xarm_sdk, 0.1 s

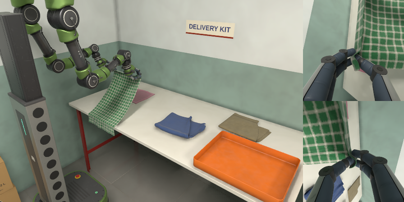R 644 -174 1106, 79 1 -62, 62 0 79, 0, tips 0 -4 144, 12 5 146, -12 3 147. L 644 110 1106, 66 -54 -52, -61 0 -79, 0, tips 0 3 145, 12 -4 147, -12 -4 147. Base. Camera -550 -1393 1704, 67 61 -43, 67 -75 -2
right.set_servo_cartesian([644.0, -174.2, 1105.6, 128.0, -0.1, 90.5])
right.set_gripper_position(0)
right.move_thumb(0.0, -3.5, 144.3)
right.move_index(11.5, 4.7, 146.4)
right.move_middle(-11.5, 2.6, 146.9)
left.set_servo_cartesian([644.0, 109.8, 1105.9, -123.3, -19.4, -117.0])
left.set_gripper_position(0)
left.move_thumb(0.0, 3.2, 145.1)
left.move_index(11.5, -3.7, 147.2)
left.move_middle(-11.5, -3.5, 147.0)
base.move(0.0, 0.0, 0.0)

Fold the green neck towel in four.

right.set_servo_cartesian([644.0, -174.4, 1105.4, 128.0, -0.1, 90.5])
right.move_thumb(0.0, 22.0, 127.8)
right.move_index(11.5, -16.5, 135.2)
right.move_middle(-11.5, -19.6, 134.7)
left.set_servo_cartesian([644.0, 110.1, 1105.8, -123.3, -19.4, -116.9])
left.move_thumb(0.0, -23.4, 127.9)
left.move_index(11.5, 19.2, 134.1)
left.move_middle(-11.5, 19.0, 134.4)
base.move(0.2, 0.0, 0.0)
